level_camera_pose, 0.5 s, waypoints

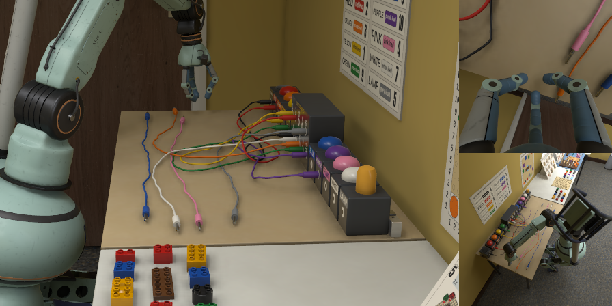R -81 491 2160, 13 99 0, -98 13 14, 30, tips 0 -23 147, 20 11 146, -20 12 147. Base. Camera 1292, 0 29 96, 100 -1 0
R480623790513599500402513514030t500500500i500500500m500500500 B500500500

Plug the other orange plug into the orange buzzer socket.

R463625793504600499403503476030
